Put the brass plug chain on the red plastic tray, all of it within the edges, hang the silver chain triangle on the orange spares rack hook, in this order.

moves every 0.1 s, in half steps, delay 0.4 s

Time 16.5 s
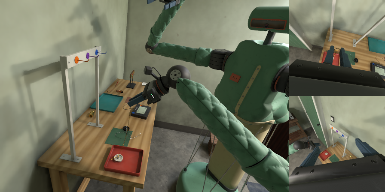C526 R512481481432544441429482568110e525548595 L494581390424564512515500599019e626598313

L503592499
L503592499
L503590499e520536514
L504590497
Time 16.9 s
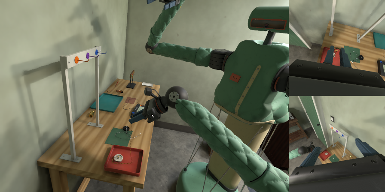C526 R511482481432544441429482568110e525548595 L496602390424564512515500599019e634608314

L505590498
L504592500
L502590501
L503576499e508528518
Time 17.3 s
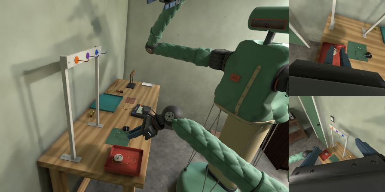C526 R511481481432544441429482568110e525548595 L496623390424564512515500599019e640618316

L503560499e505518512
L503548499
L503536499500500500513
L503518499
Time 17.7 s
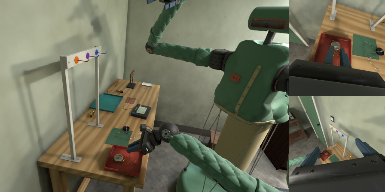C526 R511481481432544441429482568110e525548595 L496644390424564512515500599019e645626320

hold
hold
hold
hold
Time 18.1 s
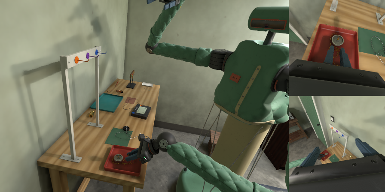C526 R511481481432544441429482568110e525548595 L496656390424564512515500599023e647630322

hold
L503476499
L503454504500498500522
L507442520500490500500
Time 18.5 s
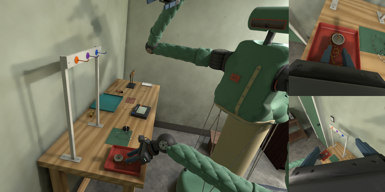C526 R511481481432544441429482568110e525548595 L496657390424564512515500599032e648631322

L513442542501482498500
L517464564501474498500
L517490576501470498500e445512545
L513502567500474500500e429446497
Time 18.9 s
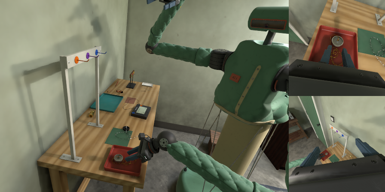C526 R511481481432544441429482568110e525548595 L496652390424564511514500599032e647629322

R504496497 L509500542500482500500e423396461
L511502525501488498500e428390462
L511502525501488498500e430404477
L511500529499488497500e436424496
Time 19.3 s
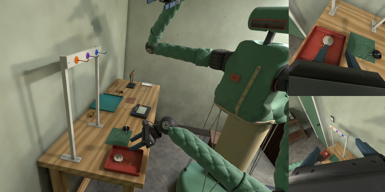C526 R511482481432544441429482568110e525548595 L499645403424565498497499600054e639633329

L511502534499486497500e439440511
L515504554501478498500e419444535
L521508576501470498500e404462565
L523508586499464497500e406486585
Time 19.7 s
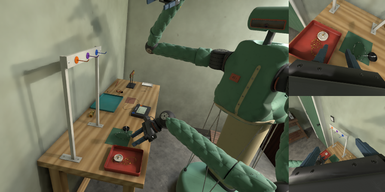C526 R511482481432544441429481568110e525548594 L500646411425565489485499599054e624612322

L524510584500464496500e410484591
L520506566501472498500e425472577
L517502547501480498500e444472558
L511500525e466482536
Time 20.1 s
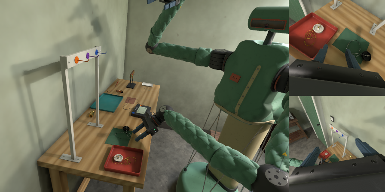C526 R511482481432544441429482568110e525548595 L503647423428566477469499595054e608600328

R506496497 L505498507500496500500
R505496496
hold
hold
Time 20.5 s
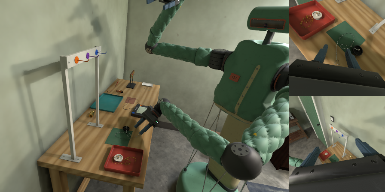C526 R511482481432544441429482568110e524547594 L507650438436567462449500586054e592595344

hold
hold
L503496499
hold
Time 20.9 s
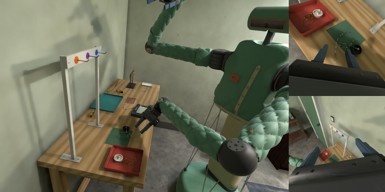C526 R511481481432544441429481568110e524547594 L507650439437567461447500585054e591594345

hold
R504496500 L503498499
R504496500
hold
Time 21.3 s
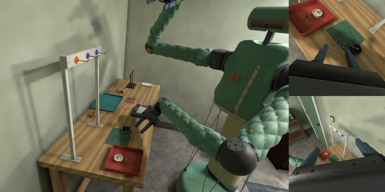C526 R511481481432544441429482568110e524547594 L507650439437567461447500585054e590594346

hold
hold
hold
L496510495500502500494e490486506
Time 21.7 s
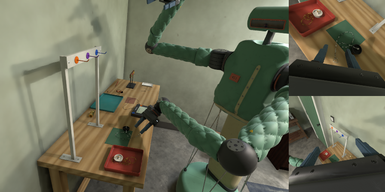C526 R511481481432544441429482568110e524547594 L507650439437567461447500585054e591594346

L489524491e482468508
L486528492e477462512
L490528494e476462514
L496522495501500498494e481474513
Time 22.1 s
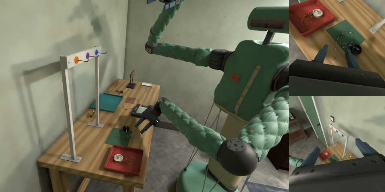C526 R511481481432544441429482568110e524547594 L507650439437567461447500585054e591594346

L500516496e487482511
L503516499500500500494e488488514
L503514499e488488514
L503508499500500500494e491496511
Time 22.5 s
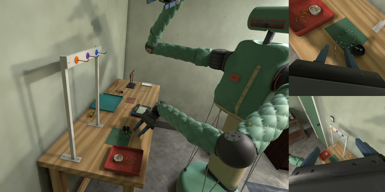C526 R511482481432544441429482568110e524547594 L504656437436567461448500585048e586586347

hold
L504500497501500498494
hold
L504500497500500500494
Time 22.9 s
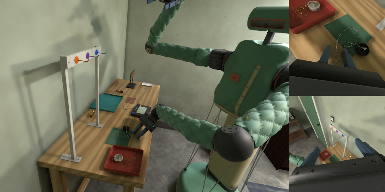C526 R511481481432544441429482568110e524547594 L504661437436567461448500585036e584582348

hold
L503500499500500500494
hold
L501500498500500500496
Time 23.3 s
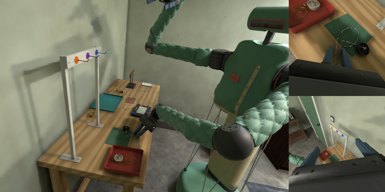C526 R511481481432544441429482568110e524547594 L504661437437567461448500585024e584581348

hold
L501500498500498500497
hold
L502500497500500500497
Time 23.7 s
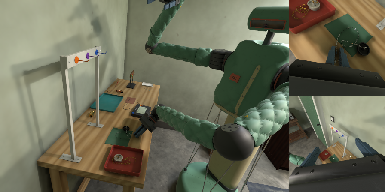C526 R511481481432544441429482568110e524547594 L504661437436567461448500585013e584581348

hold
hold
hold
hold
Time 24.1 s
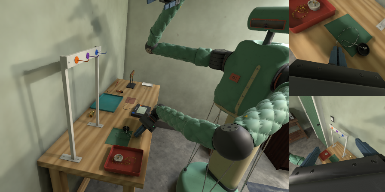C526 R511481481432544441429482568110e524547594 L504661437437567461447500585003e584581349

L503476499501500498504
L501450498
L500426500e493464496
L498410503e489454499
L494402510e486452504
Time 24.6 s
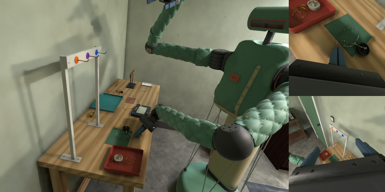C526 R511481481432544441429482568110e524547594 L504660437437567461448500585002e584581349

L487400515e484450507
L482396520
L478396522
L476396523
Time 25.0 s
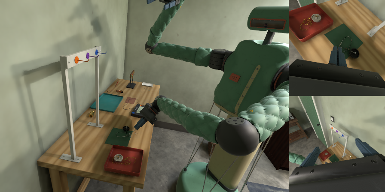C526 R511481481432544441429482568110e524547594 L503644438437567461448500585002e583573346

L476394523e480450528
L476396526e481444526
L476394526
L477396524499500502500
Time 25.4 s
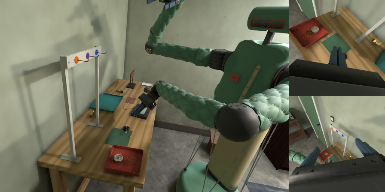C526 R511481481432544441429482568110e524547594 L498622442437568461448500585002e580562348

L478394522
L483400518
L488398514
L495404509
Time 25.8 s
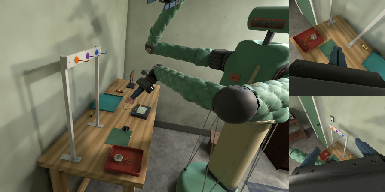C526 R511481481432544441429482568110e524547594 L492599448437567461448500585002e576549353

L499404502e499454511
L503408499e499452513
L503410499
L503424499
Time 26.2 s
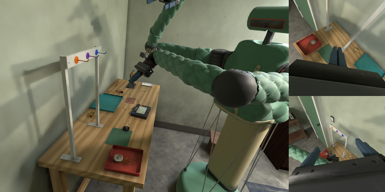C526 R511481481432544441429482568110e524547594 L488578452437567461448500585002e574538357

L503440499
L503464499
hold
hold
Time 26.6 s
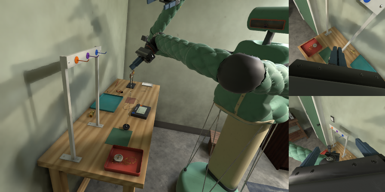C526 R511481481432544441429482568110e524547594 L488558452437567461448500585002e575527358

hold
L504496497
hold
hold
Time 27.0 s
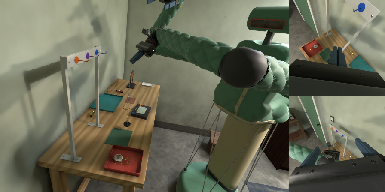C526 R511481481432544441429482568110e524547594 L488552452437567461448500585002e575523359

hold
hold
hold
hold
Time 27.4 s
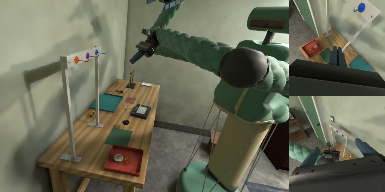C526 R511481481432544441429482568110e524547594 L488552452437567461448500585002e575523359

hold
hold
hold
hold
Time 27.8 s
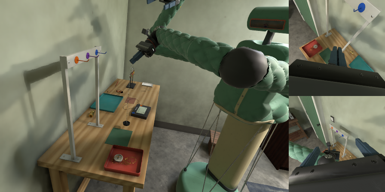C526 R511481481432544441429482568110e524547594 L488552452437567461448500585002e575523359

hold
hold
hold
hold
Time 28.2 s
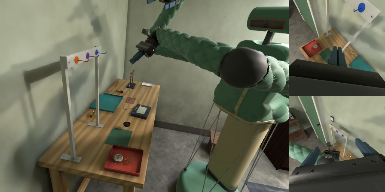C526 R511481481432544441429482568110e524547594 L488552452437567461448500585002e575523359

hold
hold
hold
hold
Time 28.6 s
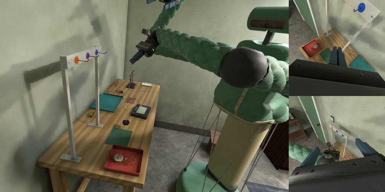C526 R511481481432544441429482568110e524547594 L488552452437567461448500585002e575523359

hold
hold
hold
hold
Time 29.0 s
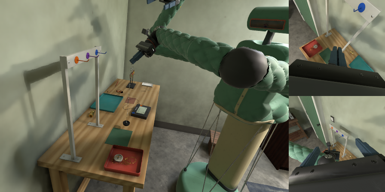C526 R511481481432544441429482568110e524547594 L488552452437567461448500585002e575523359

hold
hold
hold
hold
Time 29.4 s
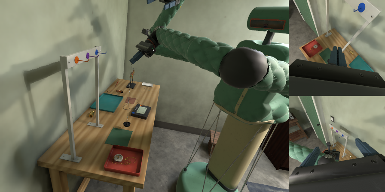C526 R511481481432544441429482568110e524547594 L488552452437567461448500585002e575523359

hold
hold
hold
hold
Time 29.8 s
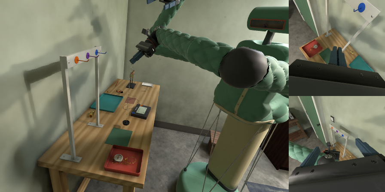C526 R511481481432544441429482568110e524547594 L488552452437567461448500585002e575523359

hold
hold
hold
hold
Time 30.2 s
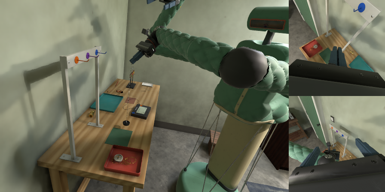C526 R511481481432544441429482568110e524547594 L488552452437567461448500585002e575523359

hold
hold
hold
hold
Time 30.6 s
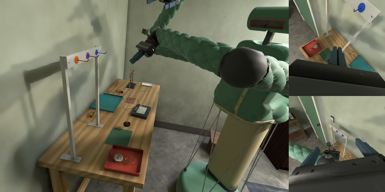C526 R511481481432544441429482568110e524547594 L488552452437567461448500585002e575523359

hold
hold
hold
hold
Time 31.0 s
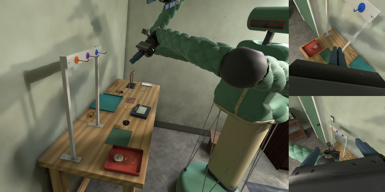C526 R511481481432544441429482568110e524547594 L488552452437567461448500585002e575523359

hold
hold
hold
hold
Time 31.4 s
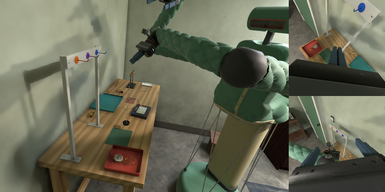C526 R511481481432544441429482568110e524547594 L488552452437567461448500585002e575523359

hold
hold
hold
hold
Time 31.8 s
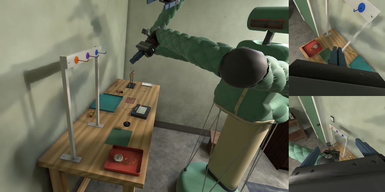C526 R511481481432544441429482568110e524547594 L488552452437567461448500585002e575523359

hold
hold
hold
L502490497
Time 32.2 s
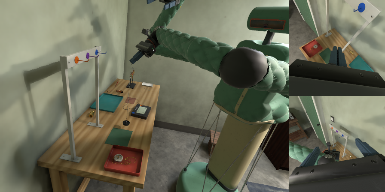C526 R511481481432544441429482568110e524547594 L488552452437567461448500585002e575523359

L499482493
L497480489
L494480483
L489480475
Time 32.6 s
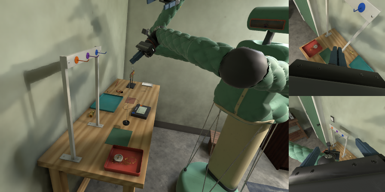C526 R511481481432544441429482568110e524547594 L488552452437567461448500585002e575523359

L485480469
L482480462
L479480456
L475480451
